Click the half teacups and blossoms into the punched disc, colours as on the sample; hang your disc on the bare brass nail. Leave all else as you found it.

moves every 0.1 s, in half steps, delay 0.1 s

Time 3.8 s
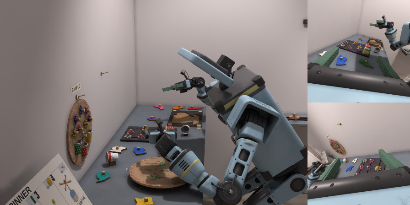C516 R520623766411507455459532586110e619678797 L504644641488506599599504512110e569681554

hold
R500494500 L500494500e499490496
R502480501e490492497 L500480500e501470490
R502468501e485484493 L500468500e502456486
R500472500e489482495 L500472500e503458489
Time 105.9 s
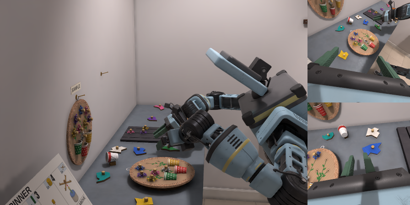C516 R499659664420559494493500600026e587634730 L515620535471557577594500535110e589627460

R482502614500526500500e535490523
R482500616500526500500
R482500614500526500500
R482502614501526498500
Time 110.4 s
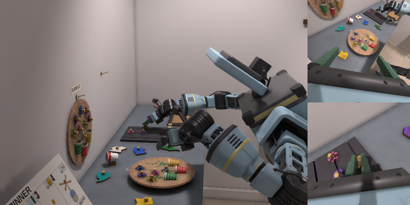C516 R485673756432560542552500585013e599636737 L515620535471557577594500535110e589626460

R505428449500490500500
R507440421500488500500e508478507
R510464398500484500500e503484503 Le494506500
R509484388500480500500e499492502
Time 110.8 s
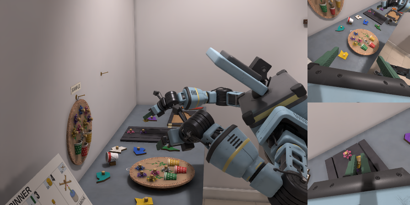C516 R486661742429560537546500589013e600631738 L516620535471557577594500535110e589626460

R511492388500480500500
R512498384500478500500
R510500384500478500500
R510500384500476500500
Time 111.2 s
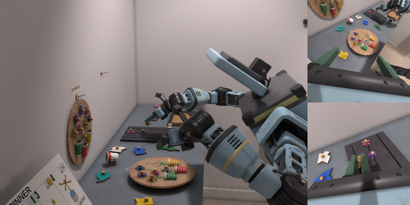C516 R489659717424560525531500595013e599631738 L515620535471557577594500535110e589628460

R510500384501474498500e477502487
R510500384498474499500e472500483
R512500384498476499500e470502483
R512502383500474500500e466506479
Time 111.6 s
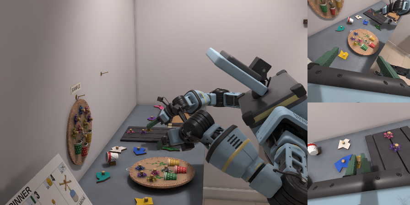C516 R491659692421560511513500599013e594632735 L515620535471557577594500535110e589627460

R512500384500474500500e462504474
R512500384500474500500
R512500383500474500500
R514500385500476500500
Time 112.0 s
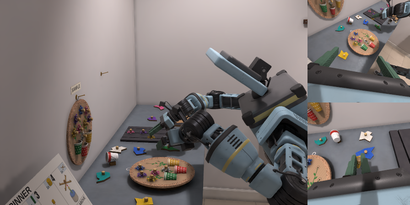C516 R494659666420560495494499600013e586633730 L515620535471557577594500535110e589627460

R514500385498478499500e453504456
R514500385498478499500e452500452
R514500385500478500500e451502448
R514504385500480500500e451506441
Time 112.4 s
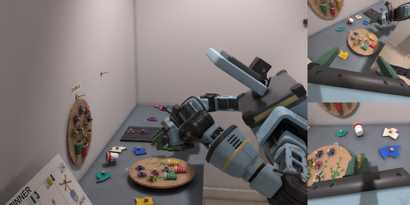C516 R497659641422560482477500597012e576635720 L515620535471557577594500535110e589627460

R513508389500482500500e453510436
R511516393500486500500e458514433
R511526407500490500500
R508530438
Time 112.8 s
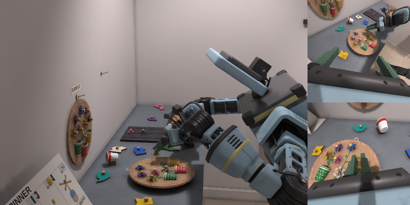C516 R499662617425560473465499594012e566637706 L515620535471557577594500535110e589627460

R506532466
R502520488
hold
hold
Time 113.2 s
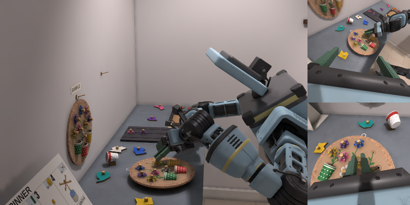C516 R500667610425560472464499593013e563641699 L515620535471557577594500535110e589627460

R502502501
R502510501
R499516502
R499516502
R500514500
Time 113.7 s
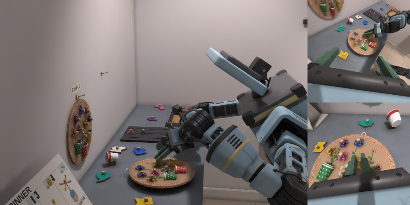C516 R500669611425560472464499593013e563642700 L515620535471557577594500535110e589627460

R500514500
R500512500
R500514500
R500514500
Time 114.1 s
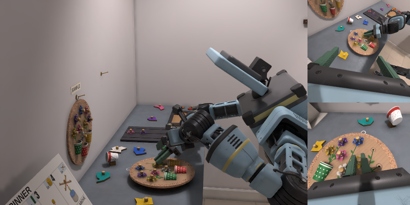C516 R500671611425560472464499593013e564644700 L516620535471557577594500535110e589627460

hold
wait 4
R500510500
R500506500
R501504498
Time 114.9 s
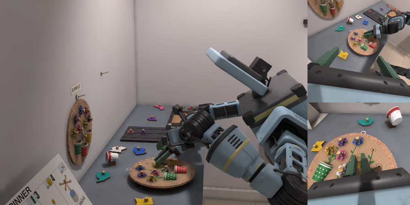C516 R500671611424559471464499593013e564644700 L516620535471557577594500535110e589627460

R501504498501500498511
hold
R499504502501500498500
hold
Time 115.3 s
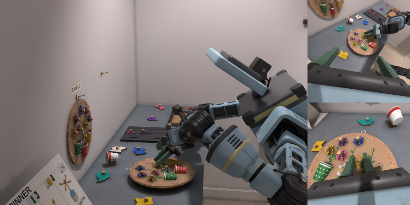C516 R500671610425559471464499593024e564644699 L516620535471557577594500535110e589627460

R499500502
R499486504
R498466514
R494452542500504500500
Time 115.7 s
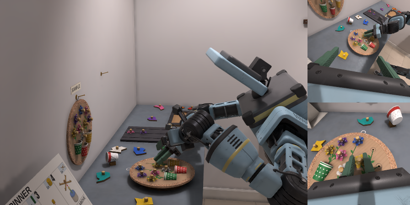C516 R500670611425560472464499593024e564643700 L515620535471557577594500535110e589627460

R489450572500508500500
R485464592500512500500e528470559
R483478604500514500503e537476563
R482490609501518498500e541486558
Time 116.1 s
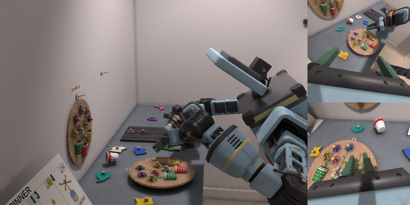C516 R498661625424560476469499595024e568637709 L515620535471557577594500535110e589627460

R482496609501520498500e543492553
R482500609500522500500e542494548
R484500610500524500500e541494544
R483500612500524500500e540494539
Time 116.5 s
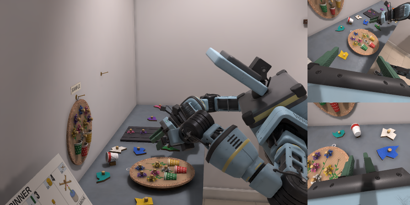C516 R494659649421560487483500599027e577635721 L515620535471557577594500535110e589627460

R483500612500524500500e540494535
R483502612500526500500e535492529
R484500608500526500500
R486502611501524498500
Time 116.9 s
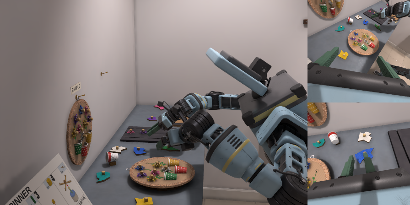C516 R491659673420560502502500600027e586633729 L515620535471557577594500535110e589627460

R486502611501524498500
R486500611500524500500
R484500610500524500500e521492515
R484500610500524500500e517490512
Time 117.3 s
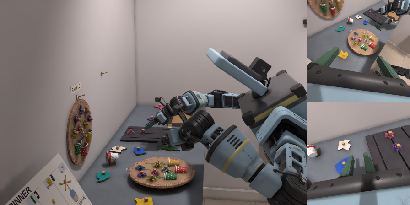C516 R487659697422561516520500598027e592633734 L515620535471557577594500535110e589627460

R486504609500522500500e512494508
R487514607500520500500e514498508
R487524605502516501500
R488538588502512501500
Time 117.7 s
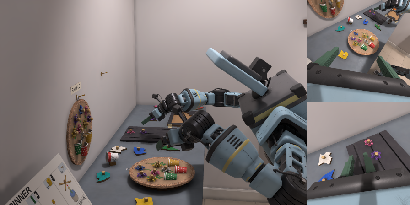C516 R484661721426561528536501593027e595632736 L515620535471557577594500535110e589627460

R492554569500510500500
R495554538500506500500
R498542512
R500522500
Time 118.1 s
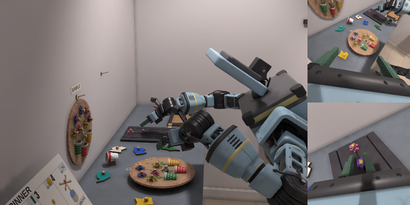C516 R482670737429561534543500590027e596635736 L515620535471557577594500535110e589627460

hold
hold
R500508500500500500493
R500516500
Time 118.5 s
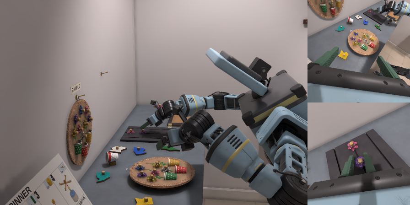C516 R482673737428561534543500590027e596636735 L515620535471557577594500535110e589627460

R500516500
R500512500
hold
R500502500
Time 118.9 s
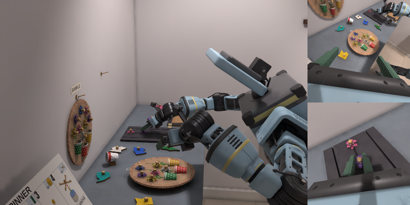C516 R482677737429561534543500590020e596638735 L515620535471557577594500535110e589627460

R500500500500500500492
hold
hold
hold
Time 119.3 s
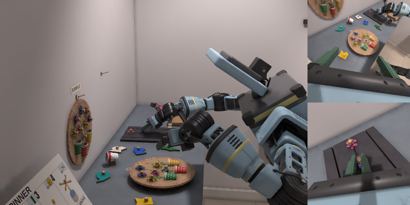C516 R482677737429561534543500590013e596638735 L515620535471557577594500535110e589627460

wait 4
R500482500
R499460496
R502438480500496500500
R507430456500492500500e502468507
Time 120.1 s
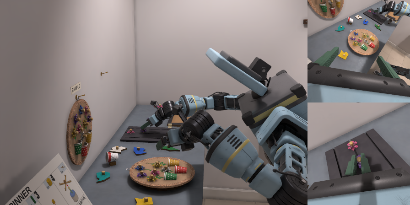C516 R482672736428561534543500590013e596636735 L515620535471557577594500535110e589627460

R511440428500488500500
R516462407501484498500
R517482396501482498500
R518492393500480500500
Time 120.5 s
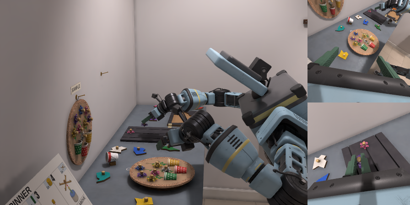C516 R484660722426561528535500594013e596632736 L516620535471557577594500535110e589627460

R516498390500478500500
R516500390498476499500e481500488
R518500391498476499500e481498488
R519498389500476500500e475502484
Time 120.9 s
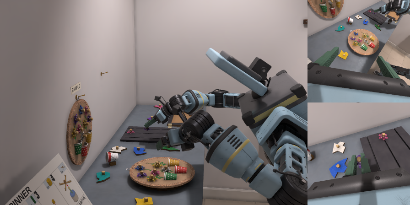C516 R488659698423561515519500598013e593633734 L515620535471557577594500535110e589627460

R519502389500476500500e472506481
R518500391500474500500e471506479
R518500391500474500500e468506476
R520500391498476499500e463506470
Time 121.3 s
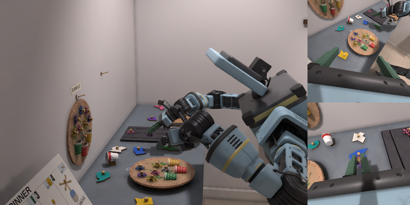C516 R492659674421561501501499600012e587633730 L515620535471557577594500535110e589627460

R520500391498478499500e460506465
R520500391500480500500e458506460
R520504393500480500500e456508453
R520510393500482500500e456510451
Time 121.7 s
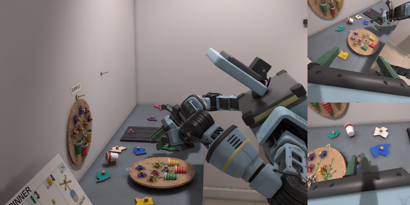C516 R497659650422561487484500599012e578635723 L515620535471557577594500535110e589627460

R517518401500486500500
R516526413500490500500
R511532443
R506530473
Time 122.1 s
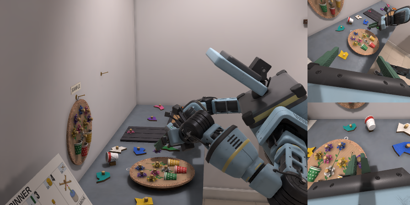C516 R501663628424562479473500596012e569638711 L515620535471557577594500535110e589627460

R502518492
R501508498
hold
R500500500
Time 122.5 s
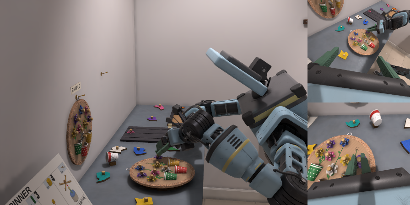C516 R501667625424561479473500596013e568641709 L515620535471557577594500535110e589627460

R500500500
R499506502
R499514502
R501518502
R502516501
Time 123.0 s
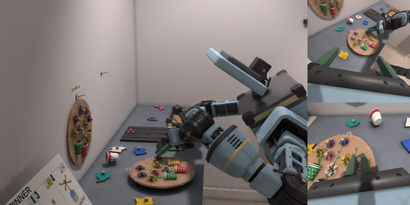C516 R501669625424561479473500596013e569642709 L515620535471557577594500535110e589627460

R500512500
R498512499
R500514500
R500514500
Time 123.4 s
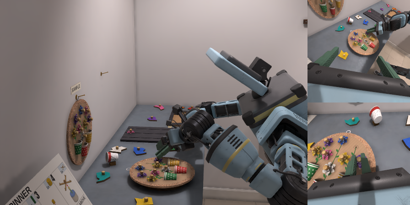C516 R501671625424561479473500596013e569644709 L516620535471557577594500535110e589627460

hold
R500514500
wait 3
R500510500
R500506500
R500504500
